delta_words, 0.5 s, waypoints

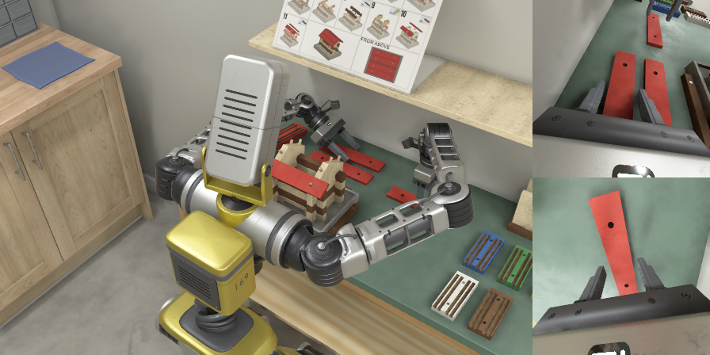R 393 1151 1204, 0 100 0, 61 0 79, 56. L 211 1180 1437, 69 52 -51, -59 0 -81, 56. Base. Camera 1198, -3 66 75, 100 4 0

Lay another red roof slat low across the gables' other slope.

R right 0 L left 1 up 14 near 1 close 21 B500500500
